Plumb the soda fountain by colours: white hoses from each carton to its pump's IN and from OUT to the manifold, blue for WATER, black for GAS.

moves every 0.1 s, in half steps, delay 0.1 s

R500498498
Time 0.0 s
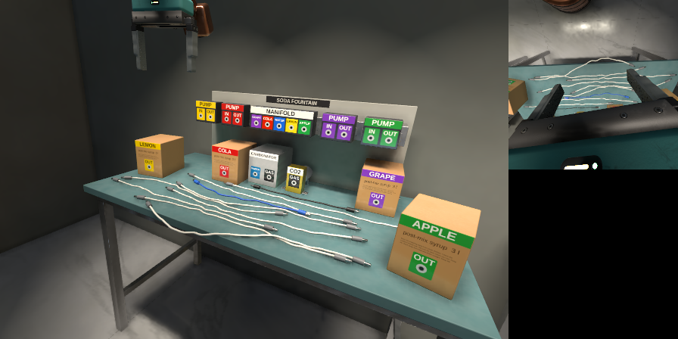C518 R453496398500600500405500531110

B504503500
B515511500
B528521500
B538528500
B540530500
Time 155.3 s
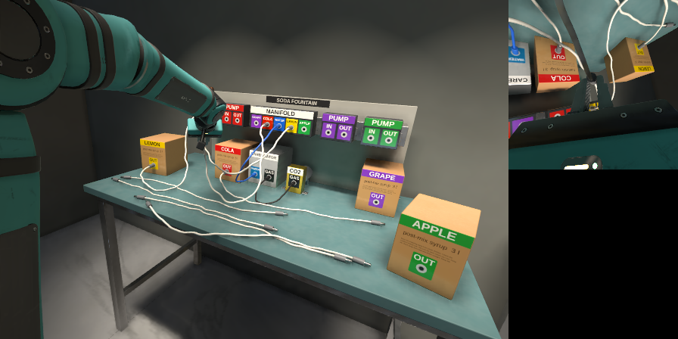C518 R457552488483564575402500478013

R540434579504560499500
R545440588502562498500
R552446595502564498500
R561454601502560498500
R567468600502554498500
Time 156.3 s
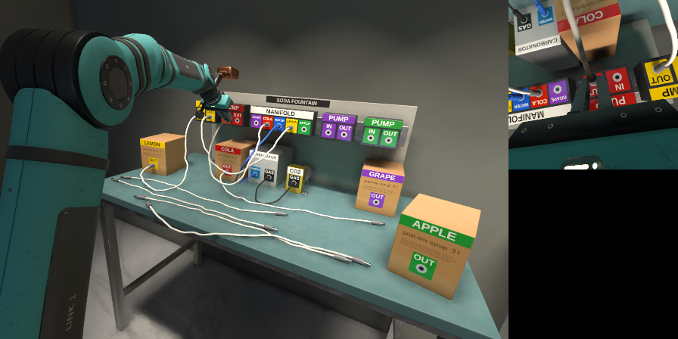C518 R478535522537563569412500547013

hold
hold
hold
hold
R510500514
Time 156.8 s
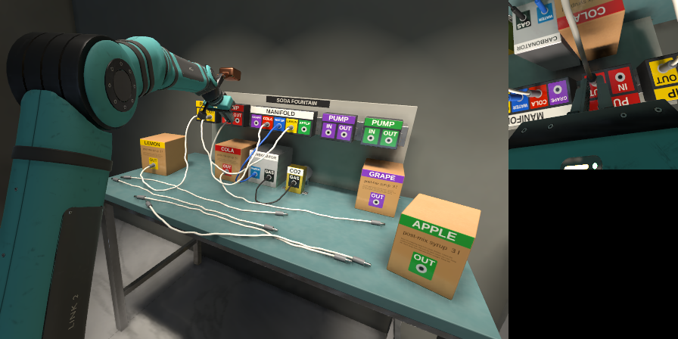C518 R478536523537563569412500547013

R517502528
R520504534
R517504528
R513498519502500498500
R510496514
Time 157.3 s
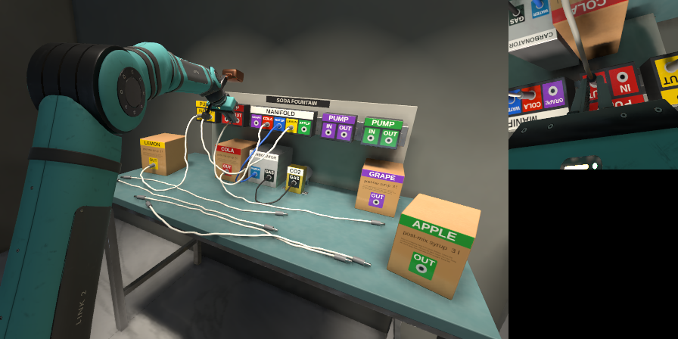C518 R481537528537563568412500547013

R506496509
hold
R503498505
R503498505504500499500
hold
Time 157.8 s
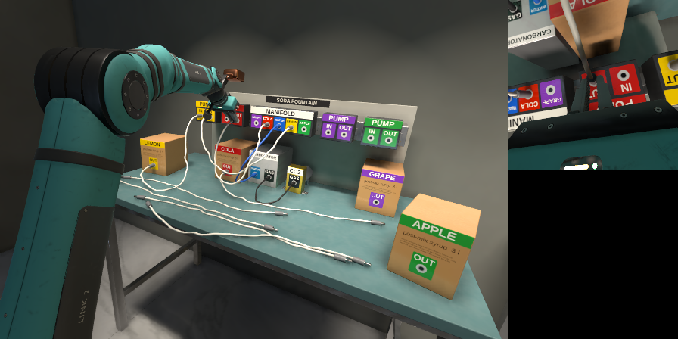C518 R482536529537563568412501548013

hold
hold
R508498512504500499500
R512498521505500495500
R517498530501500484500
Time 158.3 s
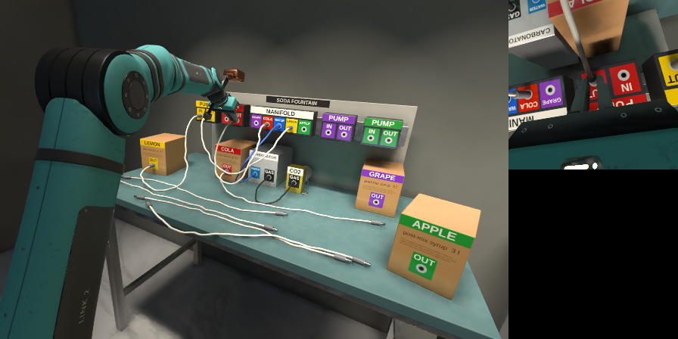C518 R482536530538562569412500548013

R517498530495500471500
R517500532491500462500
R515500531489498461500
R515500529493498470500
hold
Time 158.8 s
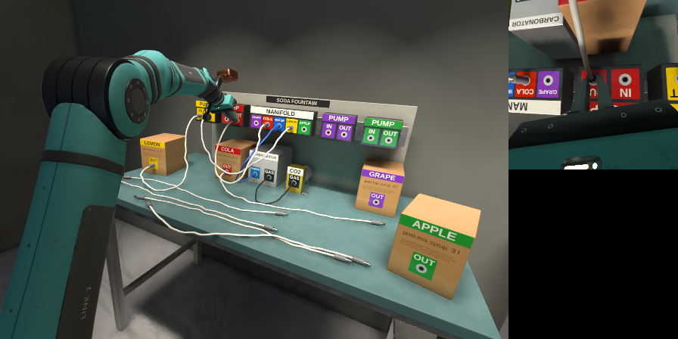C518 R483536531551560562415522548013

hold
hold
hold
hold
R516502523515496509500
R516502523522496524500
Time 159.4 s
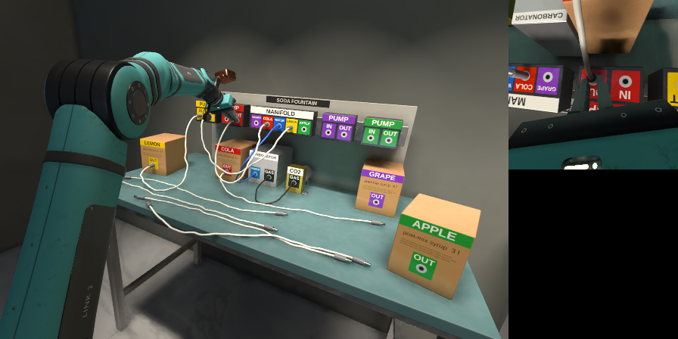C518 R483536532552559561416525548013

R518502524528496536500
R516502521532496538500
R516502521532498538500
R516500521530498536500
R516500521524500527500
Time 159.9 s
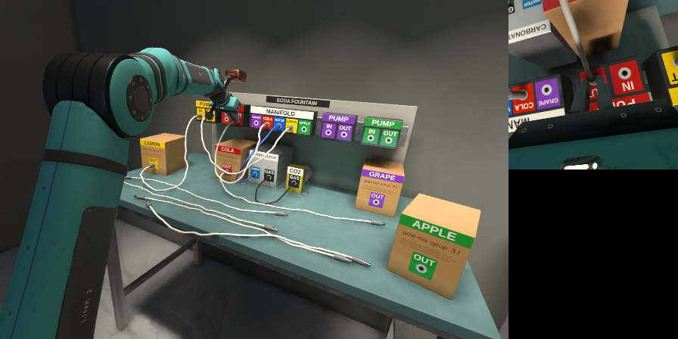C518 R484536532535561571412496547013

hold
hold
R512500523
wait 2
R513502527501500484500
R513502529495502471500
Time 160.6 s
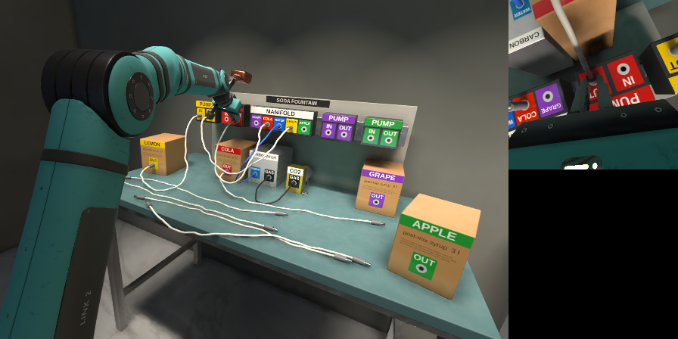C518 R484536532530561574413485547013

R513502529489502459500
R513502529486500455500
R513502527486500455500
R513500527486500457500
R514500525494500468500
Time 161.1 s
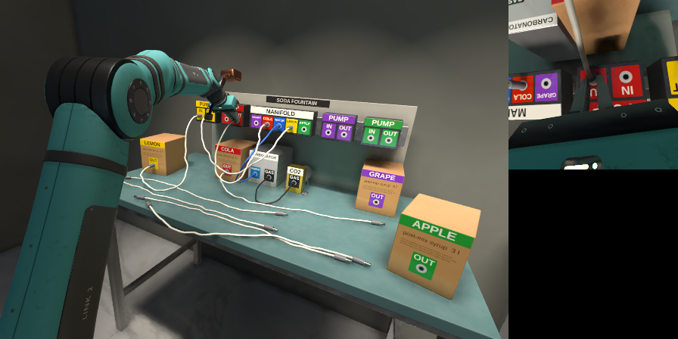C518 R484536532547560565414516548013

R514500525
R514500523506498491500
hold
hold
hold
R517502528515498509500
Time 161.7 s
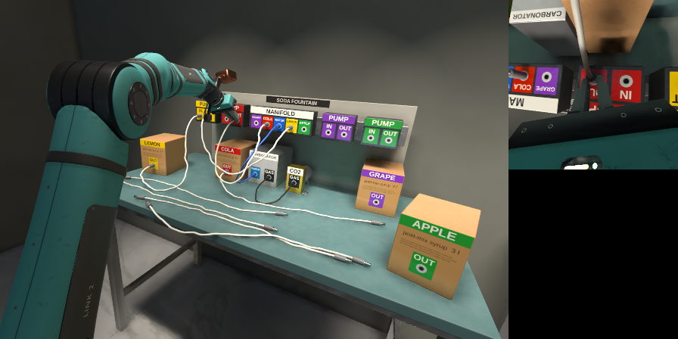C518 R484536532553559561416526548013

R519502530522496522500
R519502528530496534500
R520502526532496536500
R520502526531498540500
R518502526530498538500
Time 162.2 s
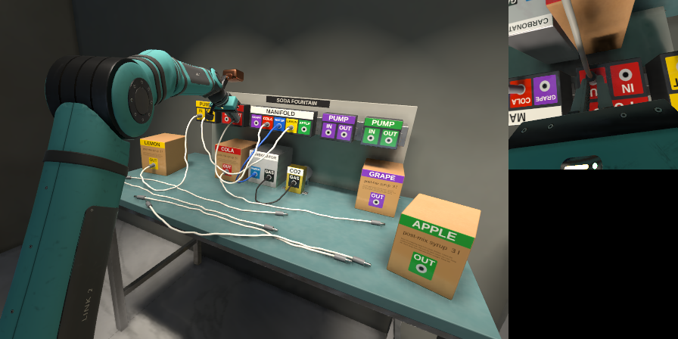C518 R484536533540560569412503548013

R518502526523498529500
hold
hold
hold
hold
